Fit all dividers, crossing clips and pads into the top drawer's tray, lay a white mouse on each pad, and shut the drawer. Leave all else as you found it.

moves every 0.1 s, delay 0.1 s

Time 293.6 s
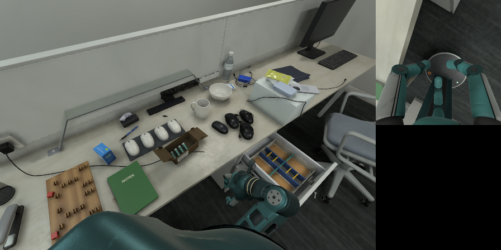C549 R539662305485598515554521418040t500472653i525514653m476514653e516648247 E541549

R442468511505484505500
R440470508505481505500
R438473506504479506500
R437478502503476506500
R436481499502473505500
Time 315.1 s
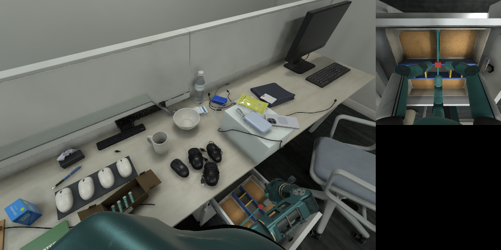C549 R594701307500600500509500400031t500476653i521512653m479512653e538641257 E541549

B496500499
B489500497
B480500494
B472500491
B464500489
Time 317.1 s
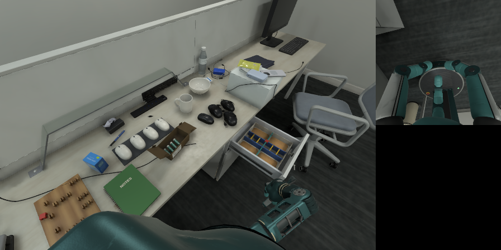C549 R594701307500600500509500400031t500476653i521512653m479512653e541641260 E541549

B454501487
B461501489
B468501492
B476500495
R500501501500500500500 B484500497
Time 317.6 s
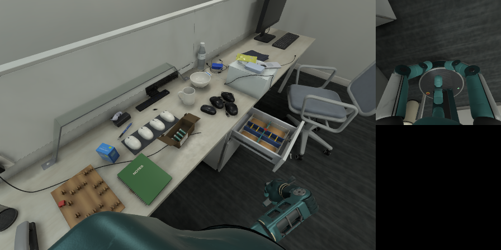C549 R595701307500600500509500400031t500476653i521512653m479512653e540641259 E541549

B492500498
hold
hold
hold
hold
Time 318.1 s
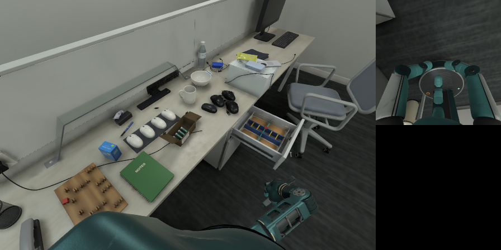C549 R594701307500600500509500400031t500476653i521512653m479512653e538641257 E541549

hold
R488494503499498503500t500497500i502501500m497502500
R474487506498495507500t500496500i504502500m496502500
R458479507497492510500
R447473508496490513500
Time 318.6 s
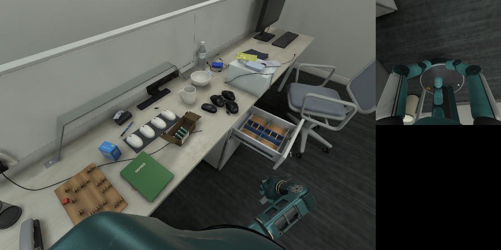C549 R586697308494600498514499401037t500473653i523513653m477513653e537642257 E541549

R442471507496490514500
R442470507498490513500
R442469508501489512500m500500499
R443467510503489511500
R444464510505489509500
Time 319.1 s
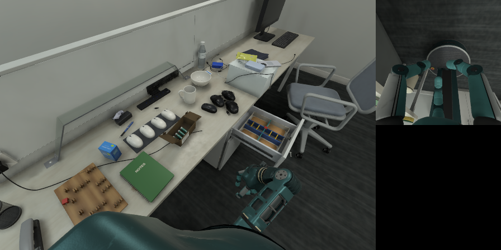C549 R552679313472596492535503407039t500472653i525514653m476514652e528644259 E541549

R446462510506489508500
R446461509507488506500
R446460508508487505500
R445460505508487503500
R445462502508487502500
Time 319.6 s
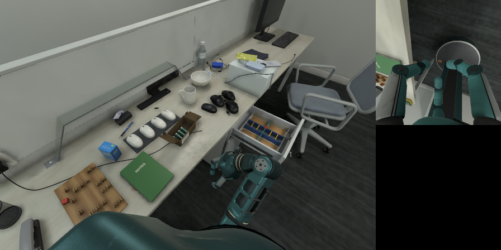C549 R526660317466594497553517417040t500472653i525514653m476514652e523645260 E541549

R442465500507486503500
R440468498505486504500
R439474497503485504500
R437479496501485505500
R434484496499484507500
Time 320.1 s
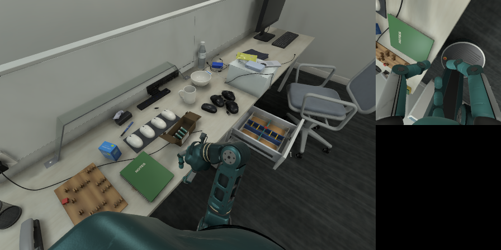C549 R494644316463593496572526435040t500472653i525514653m476514652e516645265 E541549

R433489496496483507500
R433494496494482506500
R433496497494482505500
R432498497494483503500
R431499497494484500500
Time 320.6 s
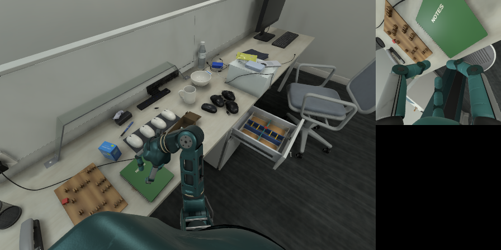C549 R459639313460588476587528458040t500472653i525514653m476514652e504642274 E541549

R431499496496484497500
R430498495499485495500
R431497493502488494500
R431497491505490493500
R431499489508492493500
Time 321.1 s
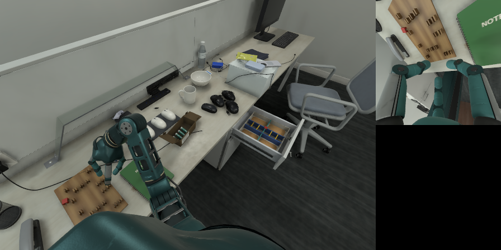C549 R422639309477590463597517482040t500472653i525514653m476514652e482633283 E541549

R431502487510494493500
R433508485512495493500
R436514484513497493500
R439523483516498494500
R445529483518498495500
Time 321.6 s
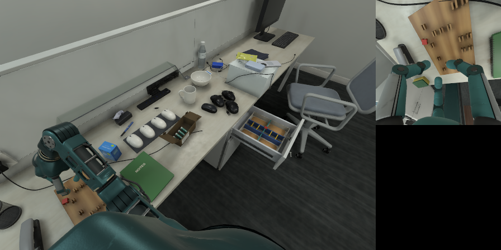C549 R388643302494598480600505495040t500472653i525514653m476514652e457621279 E541549

R460531486516497496500
R475529491512498498500
R489523497
R497516500
R500508501501500501500
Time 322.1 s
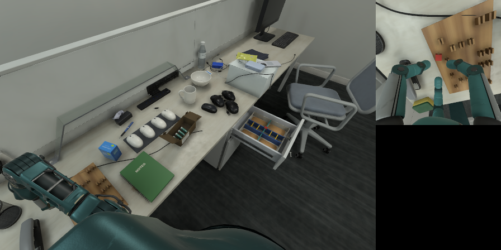C549 R373658297500600500600500498040t500472653i525514653m476514652e447617269 E541549

hold
hold
hold
R500509499500501500500t500502499i498499499m501499500
R501517499500503500500t500504499i495497498m504498499
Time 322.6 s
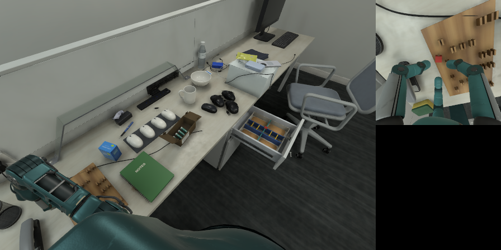C549 R372660297500600500600500498039t500472653i524514653m476514652e448618268 E541549

R502523498500504500500t500501500i498499500m501499500
R501523498500504500500t500502499i497498499m503498499
R501520499t500499501i501501501m499500501
R500515500t500499500
R500511500
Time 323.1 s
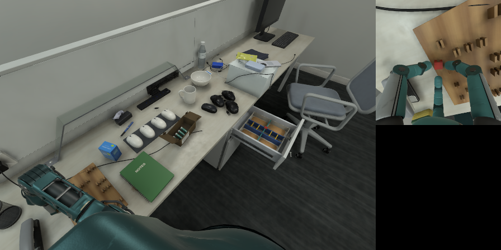C549 R373671297500600500600500493035t500474652i522513652m478513652e449621267 E541549

R500507500
R500503500
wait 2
Rt500502501i497498500m503498500
Rt500504501i495497500m505497500
Rt500505500
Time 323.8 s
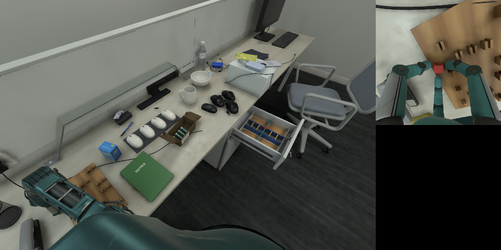C549 R373673297500600500600500493033t500474653i521512653m478512653e450621267 E541549

Rt500506500i495497500m505497500
Rt500506500i495497500m505497500
Rt500506500i495497500m505497500
Rt500500499i499500499m505497499
Rm505497500
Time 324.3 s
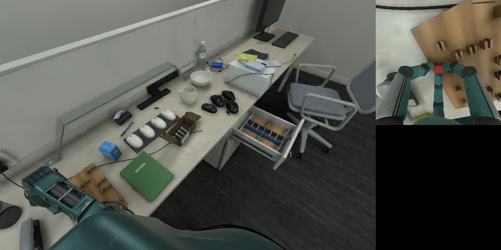C549 R373673297500600500600500493020t500481654i517510654m486508653e450621267 E541549

Rm505497500
Rt500501499i498499499m500500499
Rt500505498i494496497m503498497
Rt500508497i490494495m506496495
Ri491495496m507496496
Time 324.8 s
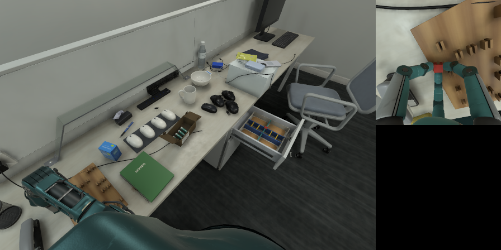C549 R373673297500600500600500493017t500480652i516509652m489506652e450621267 E541549

R500497500i493496497
R500494500m505497498
R500490500
R500486500
R500482500
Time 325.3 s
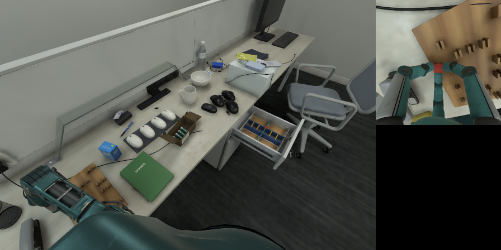C549 R373671297500600500600500493014t500481652i515509652m491505651e450621267 E541549

R500479500
R500478500
R500481500
R501489500
hold
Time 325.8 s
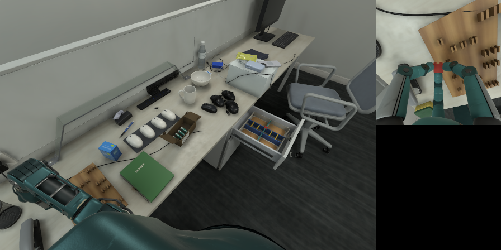C549 R373661297500600500600500493015t500481652i516509652m491505651e448619268 E541549

hold
Ri492494496m503498498
R501498501
R510492505502503498500
R522484511506507495500
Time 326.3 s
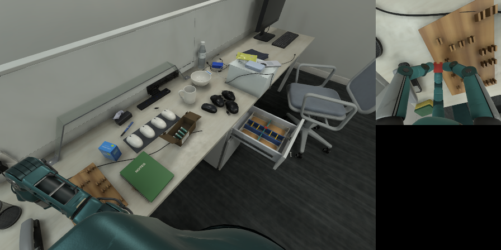C549 R374659297501600500600500492015t500481652i515509652m491505651e448619268 E541549

R537476516509512492500i492494496
R549470519510516490500i492494496
R556470519510519490500i492494496
R560474516509521491500i492494496
R563480514509521493500i492494496
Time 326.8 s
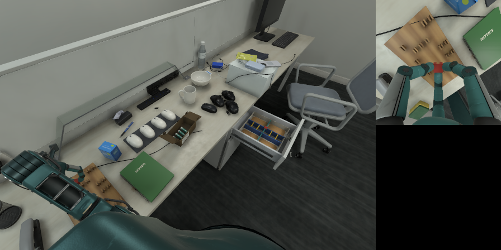C549 R401644307518597515592489461015t500481652i515509652m491505651e454625267 E541549

R566485513508519494500i492493496
R567491513508516494500i492493496
R567496513508514494500i492493496
R568500513507511494500i492493496m503498499
R568502513506508494500i492493496
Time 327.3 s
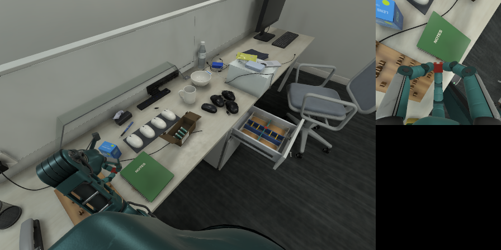C549 R433639314530593522577490437015t500481652i516509652m491505651e464633267 E541549

R568503513506505493500i492493496
R568504513505503493500i492493495
R569503511504501492500i492493495
R568503510504498491500i492493495
R568503509503496489500i492493496
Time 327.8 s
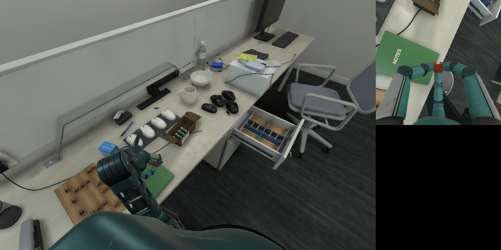C549 R470641321541587528572488431015t500481652i515509652m491505651e482642265 E541549

R568504507501494488500i492493496
R568506506498492487500i492493496
R566508505497489487500i492493495m503498498
R562511504494486486500i492493495
R559516504492484486500i492493495
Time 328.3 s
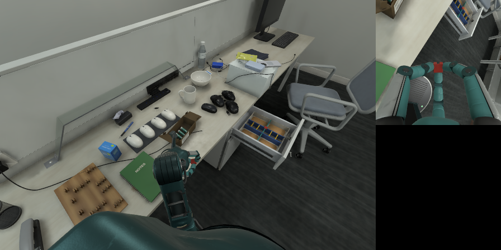C549 R510644325555576535578468447015t500481652i515509652m491505651e502647257 E541549

R555522505490482486500i492493496
R552529506488479487500i492493496
R548535506487477488500i492493496
R545539505486477490500i492493496m502498499
R540541503486476491500i492493496m502498499
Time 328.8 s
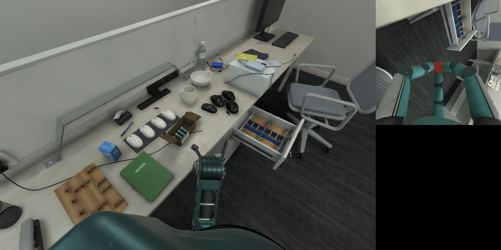C549 R535659328557571540581444484015t500481652i515509652m491505651e508648251 E541549

R537542501485475491500i492493496m502498499
R534542498485475491500i492493496
R531540495485475491500i492492495
R529537492484473491500i492492495
R527532490483472491500i492492495
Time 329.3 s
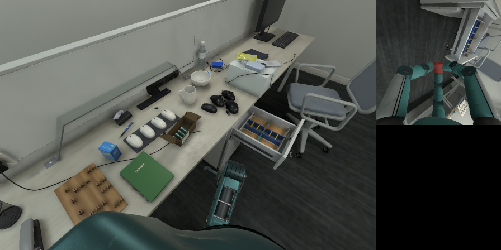C549 R554681327549575545566435536015t500481652i515509652m491505651e512648250 E541549

R525525488483472491500i493493496
R523519486483472491500i493493496
R521514482482472491500i493492496
R519508480482472491500i493492496
R518503477482472493500i493492496
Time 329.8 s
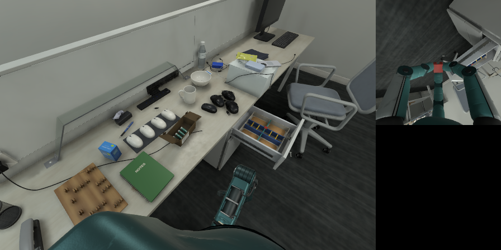C549 R567693319538582543524446581015t500481652i515509652m491505651e515648253 E541549

R516499474482472495500i493492496
R514496470481472496500i493492496
R512494468482474497500i493492496
R508494471485480499500i493492496
R505495478488486500500i493492496m502498499
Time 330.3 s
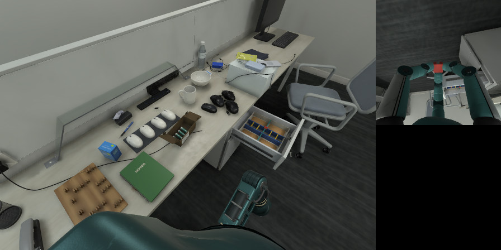C549 R574692303526592531476476594015t500481652i515509652m491505651e516648251 E541549

R502497488493493500500i493492496m502498499
R501499496i493492496m502498499
Rt500507497i493492495
Ri493492495
Ri493492495
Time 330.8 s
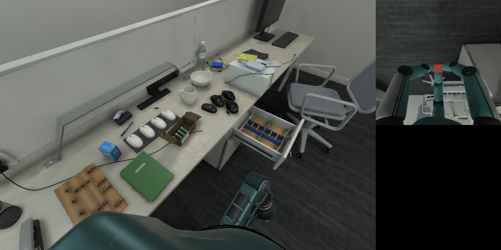C549 R575691298523594525467483593015t500481652i515509652m491505651e516648250 E541549

Ri493492496m502498498 B504500501
Ri493492496m502498498 B511500503
Ri493492496 B520500506
Ri493492496m502498499 B528500508
Ri493492496m502498499 B536500510
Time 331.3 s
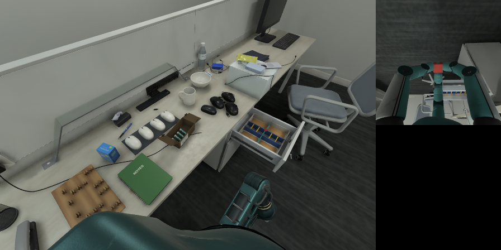C549 R575691298523594525467483593015t500481652i515509652m491505651e516648251 E541549

Ri493492496m502498499 B543500512
Ri493492496m502498499 B549501514
Ri493492496m502498499 B554501515
Ri493492496m502498499 B559501515
Ri493492496m502498499 B564501516
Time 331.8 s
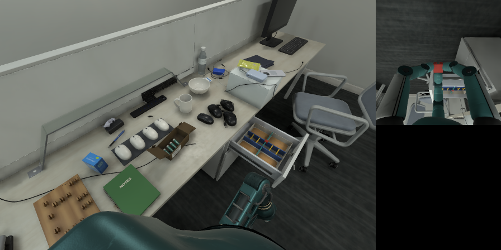C549 R575691298523594525467483593015t500481652i516509652m491505651e514648248 E541549

Ri493492496m502498499 B567501518
Ri493492496m501498499 B570501518
Ri493492496m501498499 B571501518
Ri493492496m501498499 B571501519
Rt500506498i494493497m500499500 B571501519
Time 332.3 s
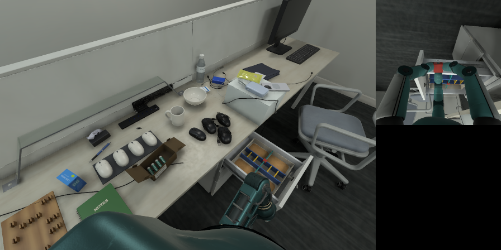C549 R575691298523594525467483593015t500481652i516509652m491505651e515648250 E541549

Rt500505498i495494497m499499500 B570501519
Ri495494497m499499500 B567501518
Rt500506498i494494497m500499500 B563501517
Ri494494497m500499500 B559501515
Ri494494497m500499500 B554501514
